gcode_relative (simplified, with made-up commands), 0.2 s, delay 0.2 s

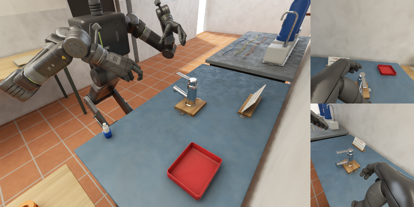R 432 -189 264, -22 42 -88, 87 48 1, 64, tips 15 7 124, 24 86 126, 6 86 125, -10 40 66, -22 39 60. L 420 124 322, 21 -71 -67, -98 -18 -11, 96, tips 15 12 123, 21 -106 124, 4 -106 125, -13 -107 122, -28 -104 102. Base. Camera 895 -550 546, -54 59 -60, 77 64 -7

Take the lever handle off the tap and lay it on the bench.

T1 G91 G1 X0.0 Y1.0 Z-0.2 A0.0 B0.0 C0.0 S63.9
T2 G91 G1 X0.3 Y0.7 Z-0.2
M100 (base) 31.2 48.4 0.0
